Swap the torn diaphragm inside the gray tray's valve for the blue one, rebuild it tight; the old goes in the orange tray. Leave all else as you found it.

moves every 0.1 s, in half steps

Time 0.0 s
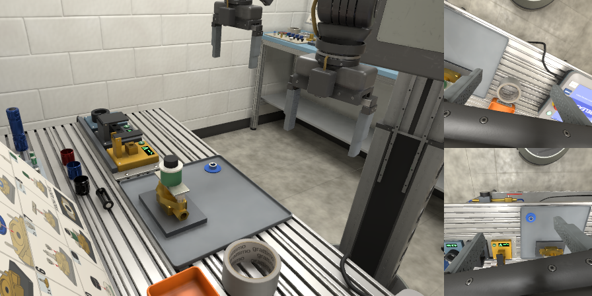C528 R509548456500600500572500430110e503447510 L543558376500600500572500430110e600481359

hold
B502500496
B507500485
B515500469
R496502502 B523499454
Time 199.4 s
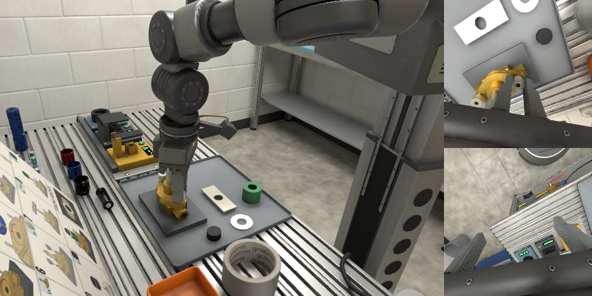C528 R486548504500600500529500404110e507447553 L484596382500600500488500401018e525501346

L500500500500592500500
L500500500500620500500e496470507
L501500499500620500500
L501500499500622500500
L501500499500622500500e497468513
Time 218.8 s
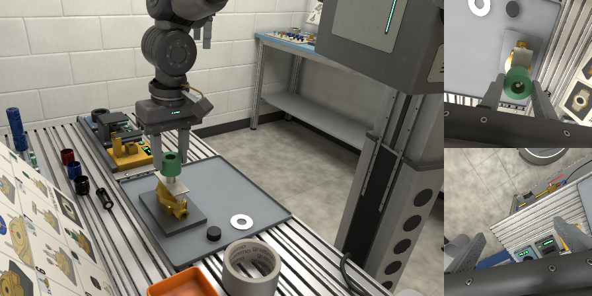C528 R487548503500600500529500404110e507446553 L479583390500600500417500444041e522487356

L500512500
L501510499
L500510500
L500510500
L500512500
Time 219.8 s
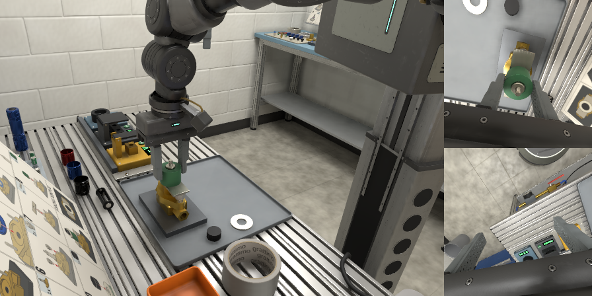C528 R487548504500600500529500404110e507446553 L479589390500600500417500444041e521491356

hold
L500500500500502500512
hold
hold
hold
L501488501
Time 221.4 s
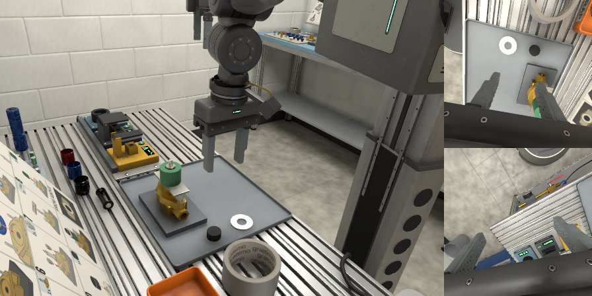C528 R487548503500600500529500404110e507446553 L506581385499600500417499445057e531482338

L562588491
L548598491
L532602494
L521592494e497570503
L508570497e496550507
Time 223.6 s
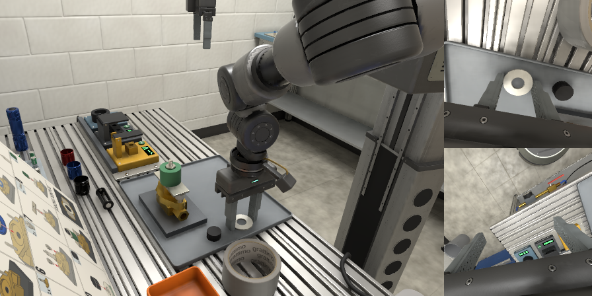C528 R487548503500600500529500404110e507446553 L515612383500600500417500445045e531507336

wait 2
L500480500
L500456500
L493424502
L489406504e501426499
L473394506e500414506
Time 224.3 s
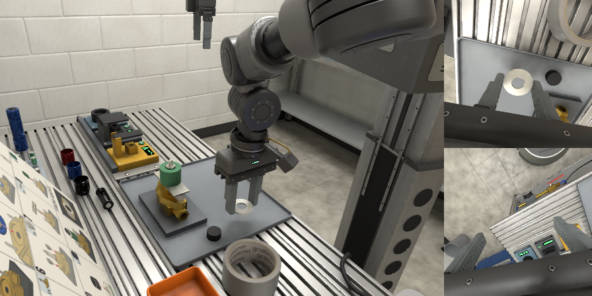C528 R486548503500600500529500404110e507446553 L515602384500600500417500445045e532498335

L462394507e501416511
L443402511e497426521
L429416514
L412432518
L402448517
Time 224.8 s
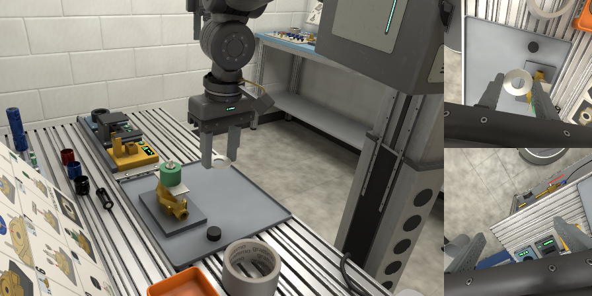C528 R487548503500600500529500404110e507446553 L500576386500600500417500445045e530481340

L394474521
L395498519
L424530516
L458550508e479532535
L486552501
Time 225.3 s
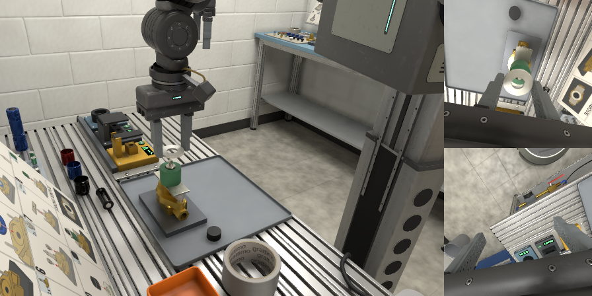C528 R486549504500600500529500404110e507446553 L479578391501600500417501445045e523484355

L497536497
hold
L503506500
hold
hold
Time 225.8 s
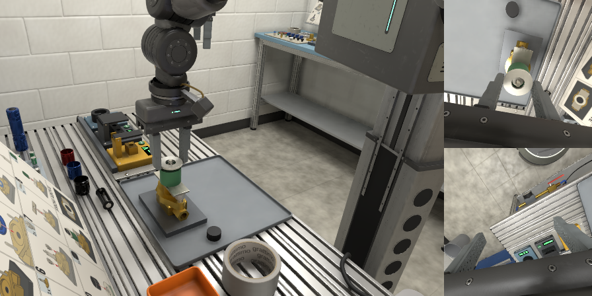C528 R487548503500600500529500404110e507446553 L479583390500600500417500445045e522487355

hold
hold
L500502500
L500504500
L500506500
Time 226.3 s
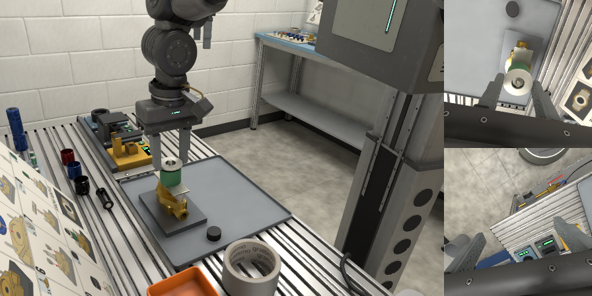C528 R487548503500600500529500404110e507446553 L479583390500600500417500445045e522487355

L500506500
L500506500
L500506500
hold
hold
hold
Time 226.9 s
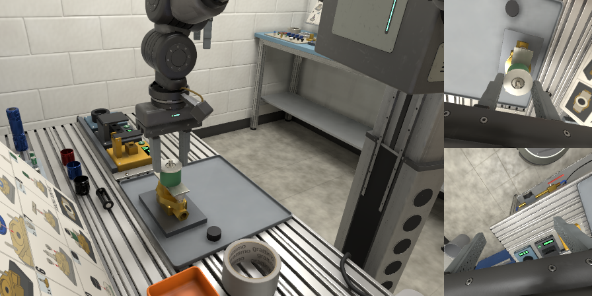C528 R487548503500600500529500404110e507446553 L479584390500600500417500445045e522488355

L501500499500500500513
hold
hold
hold
L501490499
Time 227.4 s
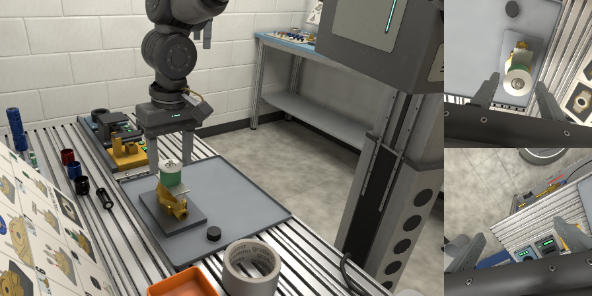C528 R487548503500600500529500404110e507446553 L479584390500600500417500445058e522488355

L504472498
L522462485499500501493
L549470463
L570492445500500500492
L577520440
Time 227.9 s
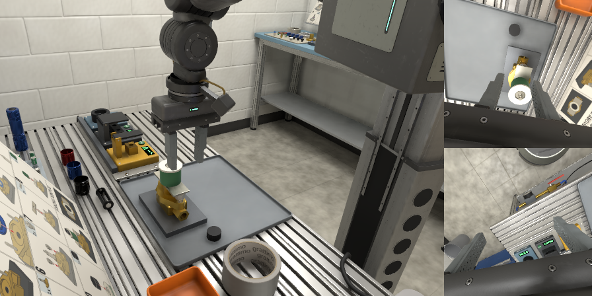C528 R487548504500600500529500404110e507446553 L489579383499600500417499445044e527484345

L570548445501500499496e534520431
L560570454
L546584466
L531590477
L520584486
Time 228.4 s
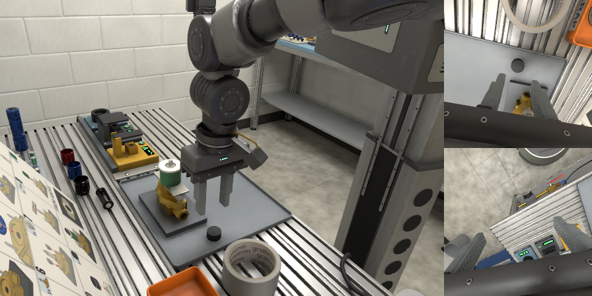C528 R486548504500600500529500404110e507446553 L501598374500600500417500445040e533494333

L509568492
L503542497
hold
hold
hold
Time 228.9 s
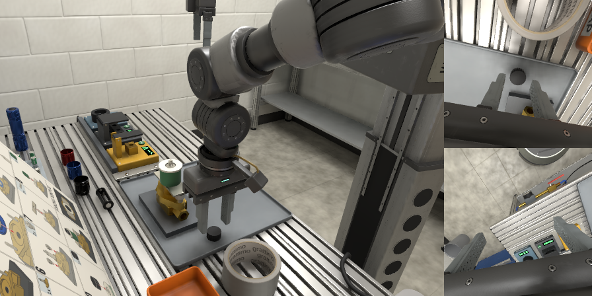C528 R486548504500600500529500404110e507446553 L501605373500600500417500445040e533501333

hold
L501516499
L501530499
L500534500e495518509
L499524501
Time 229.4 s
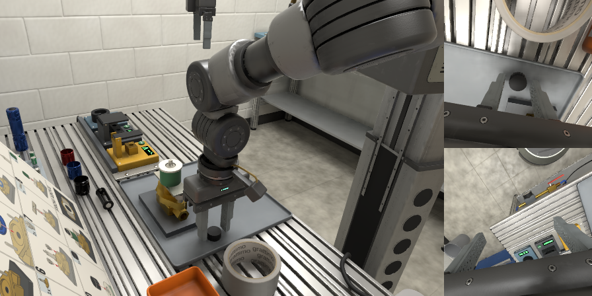C528 R486548503500600500529500404110e507446553 L501610373500600500417500445040e532504334

hold
hold
L500500500
L501500499500500500460
hold
hold
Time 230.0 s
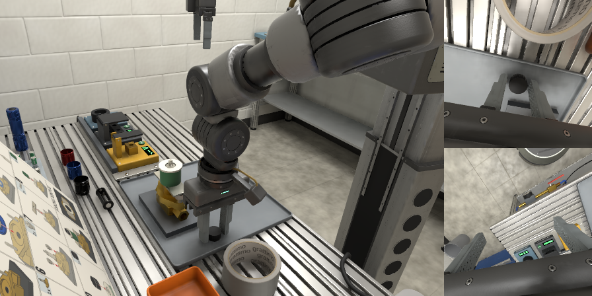C528 R487548503500600500529500404110e507446553 L502611373500600500417500445035e532505334

hold
hold
L500500500
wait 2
L500482500
L499460501
L496430502
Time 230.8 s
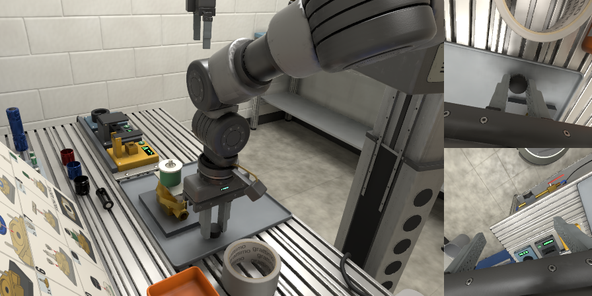C528 R486548503500600500529500404110e507446553 L501609373500600500417500445026e532502334

L493412505
L485398514
L477400520e497426516
L462404531
L450414538
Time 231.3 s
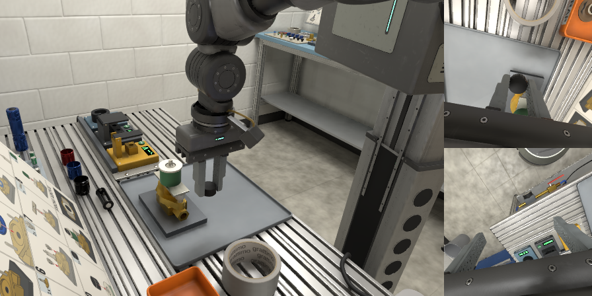C528 R487548503500600500529500404110e507446553 L497585376500600500417500445026e532486336

L436432551
L428454554
L431484554
L440510546
L465524528
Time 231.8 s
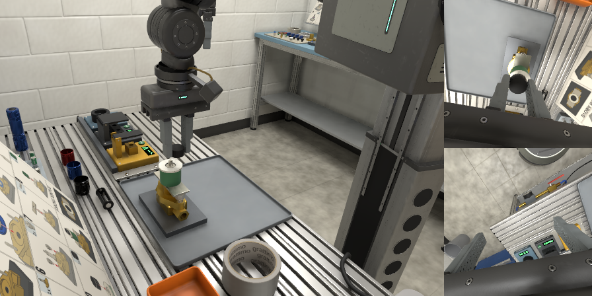C528 R486548504500600500529500404110e507446553 L481576389501600500417500445026e524482352

L484524509
L496514499
L501506499
hold
hold
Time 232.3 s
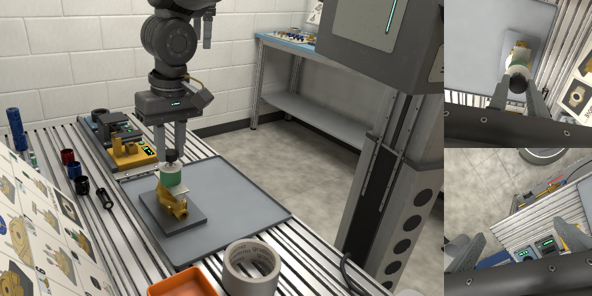C528 R487548503500600500529500404110e507446553 L479579390500600500417500445026e523485355

hold
hold
L500502500
L501504501500484500500
L501504501500460500500e500508497
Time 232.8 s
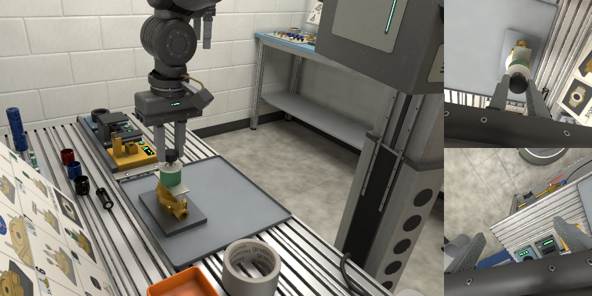C528 R487548503500600500529500404110e507446553 L479579390500600500417500444026e523486355

L500504500500438500500
L500504500500430500500
L500506500500430500500
L501506499500430500500e500510497
L501504499500432500500e499496504
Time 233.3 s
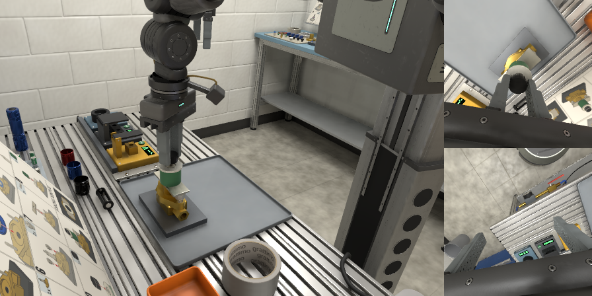C528 R487548503500600500529500404110e507446553 L479580391500600500456500410026e522489354

L500506500500432500500
L499504501500430500500
L500506500500430500500
L500504500500444500500e500510497
L501502501500470500500
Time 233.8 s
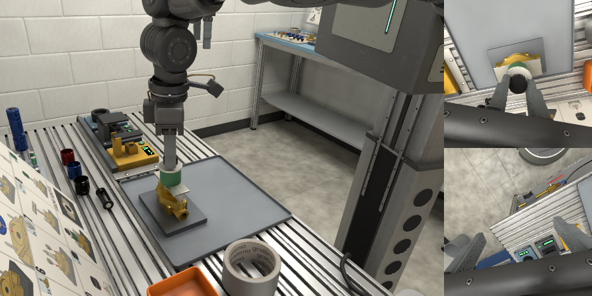C528 R486548503500600500529500404110e507446553 L479582390500600500517500401027e522492354

L501500501
L501500501500496500500
hold
L501500501500504500500
L501500501500546500500
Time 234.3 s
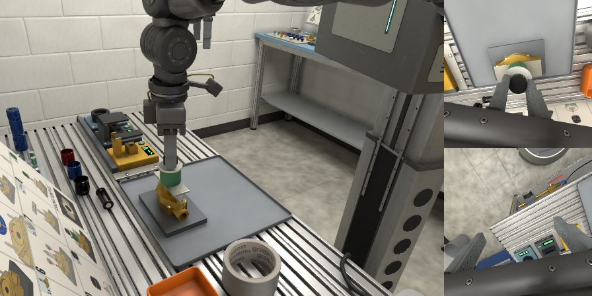C528 R486548503500600500529500404110e507446553 L479582390500600500520500402026e522491354

L501500501500592500500
L501500501500622500500e501472508
L501500501500626500500
L500500500500626500500
L500500500500628500500e500470516
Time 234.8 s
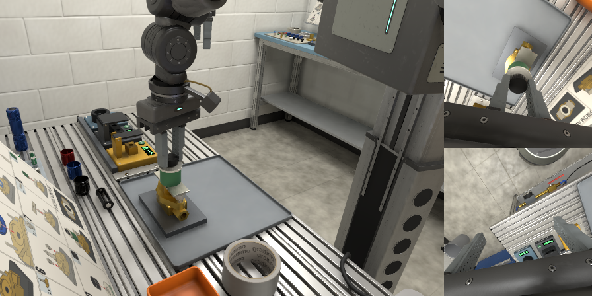C528 R487548503500600500529500404110e507446553 L479582390500600500426500433026e522486356

L500500500500626500500
L500500500500626500500
L500500500500626500500
L499500499500628500500e502488504
L499500499500626500500e500500500
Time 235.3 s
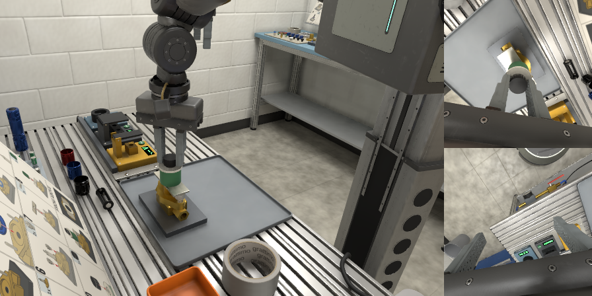C528 R487548504500600500529500404110e507446553 L479582390500600500403500522026e522480359

L499500499500628500500e500504497
L499500499500628500500e499502501
L497500500500626500500e500500500
L497500500500626500500e500502500
L497500500500628500500e499498504
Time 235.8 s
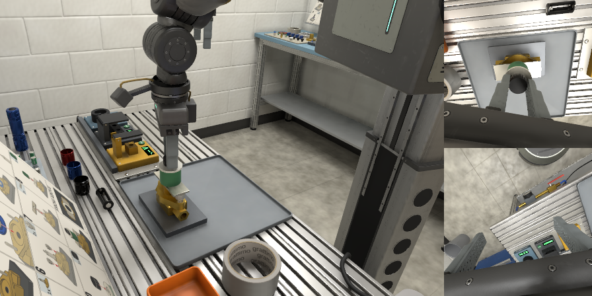C528 R487548503500600500529500404110e507446553 L479582390500600500485500599026e522480359

L497500500500626500500e500496503
L497500500500626500500e499502501
L499500501500626500500e499504501
L499500501500628500500e499498504
L499500501500626500500e499500504
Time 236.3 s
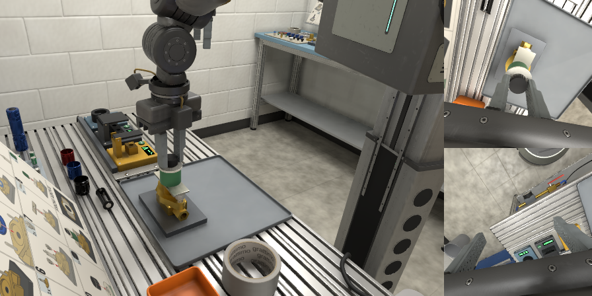C528 R487548503500600500529500404110e507446553 L479582390500600500572500569026e522480359

L497500503500624500500e499500504
L497500503500594500500e500506497
L499500501500564500510
L499500501500530500508
L500500503500512500500
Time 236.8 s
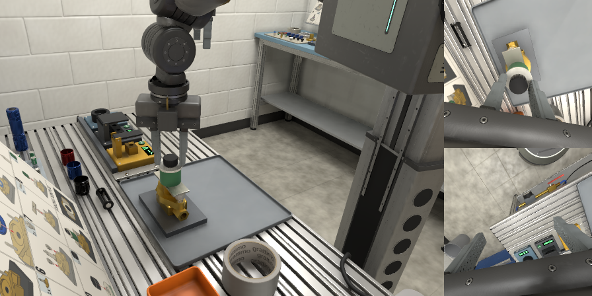C528 R486548503500600500529500404110e507446553 L479582390500600500600500505034e522480359

hold
L500500500500492500500
L500500497500452500500
L501500499500408500500
L501500499500382500500
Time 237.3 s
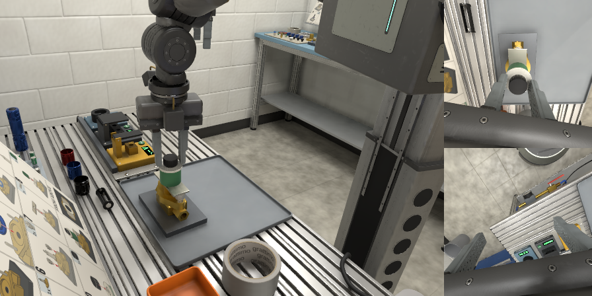C528 R487548503500600500529500404110e507446553 L479582390500600500590500543034e522482358

L500500500500376500500
L500500500500374500500
L500500500500376500500
L501500499500374500500
L501500499500374500500e500510497
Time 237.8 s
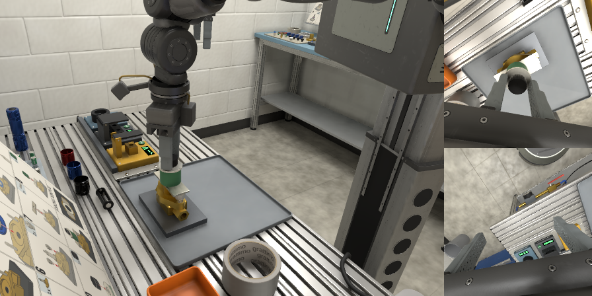C528 R487548503500600500529500404110e507446553 L479582390500600501506499600034e522490354

L501500499500376500500e500500500
L500500500499376499500e499496504
L501500501500376500500e499496504
L500498500500376500500
L500498500500374500500e500498500
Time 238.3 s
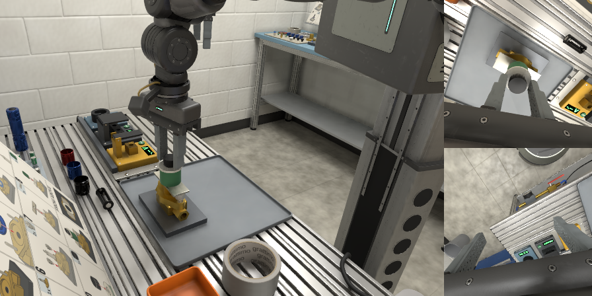C528 R487548504500600500529500404110e507446553 L479582390500600500416500554034e522490354

L500500500500374500500e500500500
L500500500500376500500e499496504
L501500501500376500500e500502500
L500500500500376500500e500500500
L500500500500374500500e500500500
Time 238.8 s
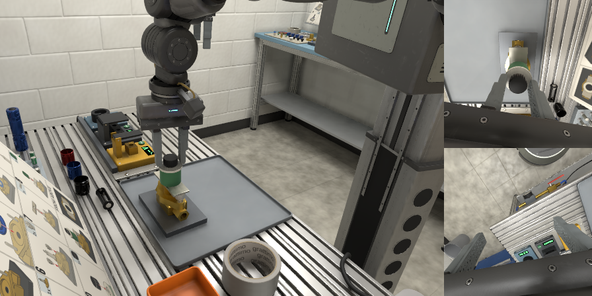C528 R487548504500600500529500404110e507446553 L479582390500600500411499454034e522490354

L500500500500374500500e500500500
L503500500500374500500e499496504
L501500501500374500500
L500498500500382500500e500498500
L500500500500406500500
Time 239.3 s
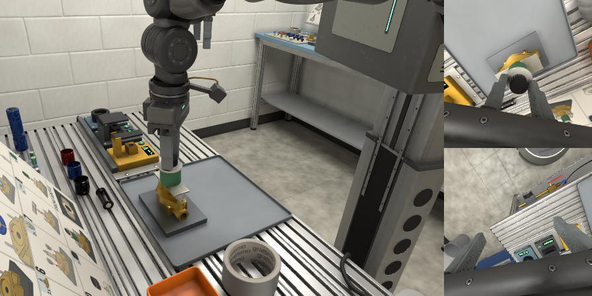C528 R487548504500600500529500404110e507446553 L479582391500600500486500401034e522491354

L500498497500438500465
L501500501500470500500e500502500
hold
L500500500
hold
L500500500500500500500
hold
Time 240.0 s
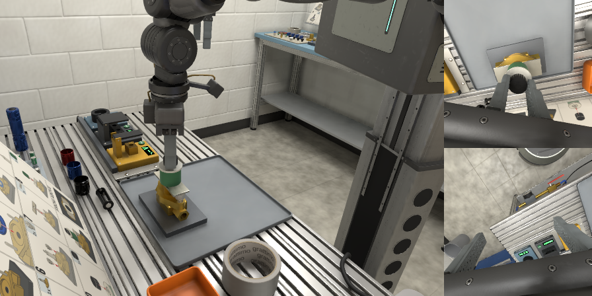C528 R487548503500600500529500404110e507446553 L479582390500600499514499401026e522490354

hold
L500500500500548500500
L500500500500596500500
L500500500500624500500e502470507
L500500500500626500500
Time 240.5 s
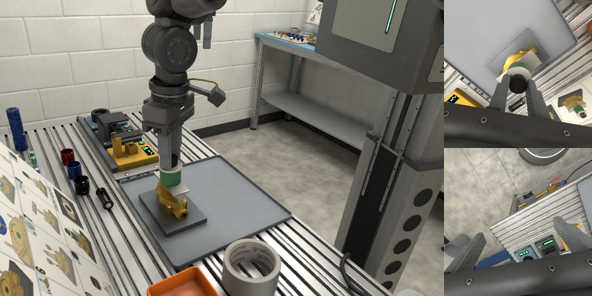C528 R487548503500600500529500404110e507446553 L479582390500600500455499411026e522487355

L500500500500628500500e501466514
L500500500500626500500
L500500500500626500500
L500500500500628500500
L500500500500628500500e499492507
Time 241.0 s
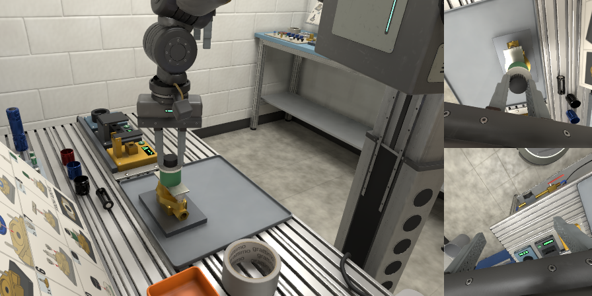C528 R487548504500600500529500404110e507446553 L479582390499600500401499487026e522480358

L500500500500628500500e499498504
L500500500500626500500e500504497
L500500500500626500500e499498504
L500500500500628500500e499502501
L500500500500628500500e499502501
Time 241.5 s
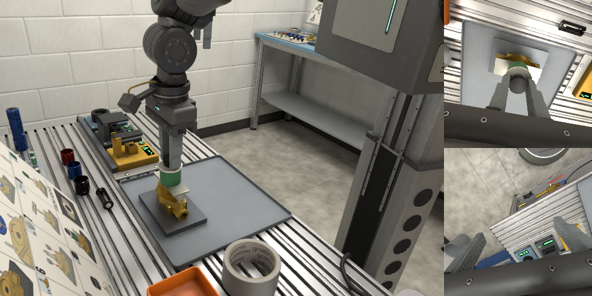C528 R487548503500600500529500404110e507446553 L479582390500600501451499587026e522480359

L500500500500626500500e499502501
L500500500500626500500e499500504
L500500500500626500500e499504501
L500500500500628500500e499502501
L500500500500628500500e499498504
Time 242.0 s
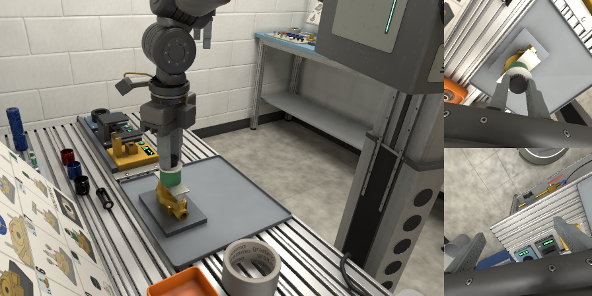C528 R487548503500600500529500404110e507446553 L479582390500600501544499590026e522480358

L500500500499628501500e499498504
L500500500500628500500e499504501
L500500500500622500500e500500500
L500500500500594500500
L500500500500562500510e500500500
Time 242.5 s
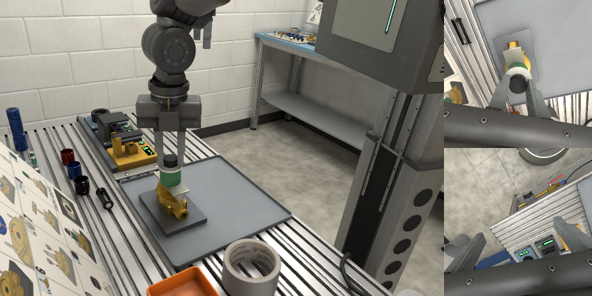C528 R487548503500600500529500404110e507446553 L479582390501600500600499506026e522480359

L500500500500532500508
hold
hold
L500500500500490500500
L500500500500452500500
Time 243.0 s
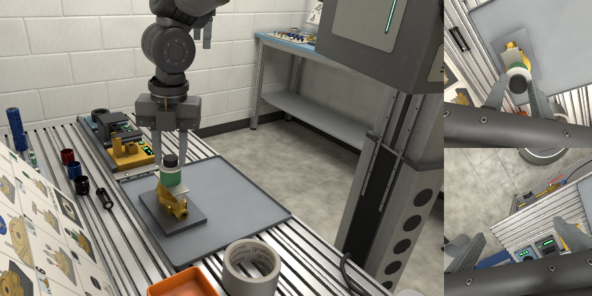C528 R487548504500600500529500404110e507446553 L479582390501600500600499501034e522480359

L500500500500408500500
L500500500499380501500
L500500500500374500500
L500500500500372500500
L501500499500372500500
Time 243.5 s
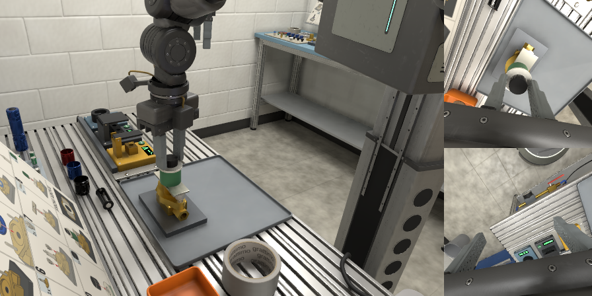C528 R487548503500600500529500404110e507446553 L479582390500600500552499585034e522487355

L501500501500374500500
L501500501500374500500e500510497
L500500500500372500500e499498504
L500498500499374499500e499496504
L501500501500372500500e500500500
